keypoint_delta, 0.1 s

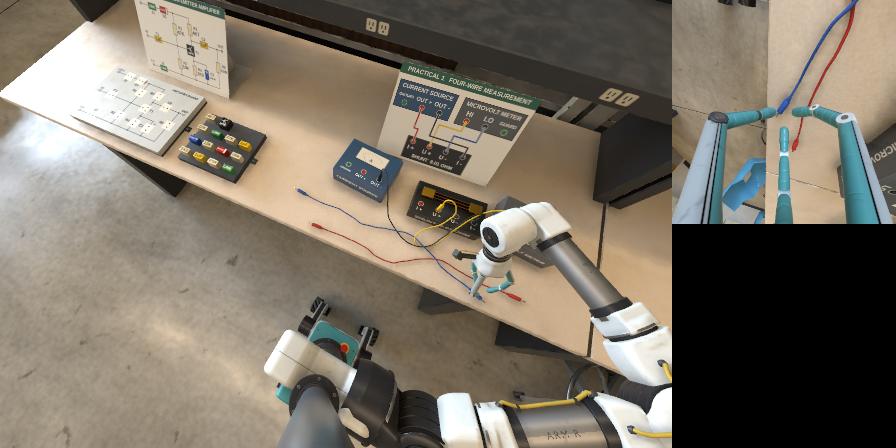R 425 800 104, 23 93 -29, 73 4 69, 28, tips 0 -20 199, 18 10 199, -18 11 199. Base. Camera 850, -1 93 36, 100 1 0

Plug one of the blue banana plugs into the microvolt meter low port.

R500504499500501501500501501i500500500m500500500 B500500500
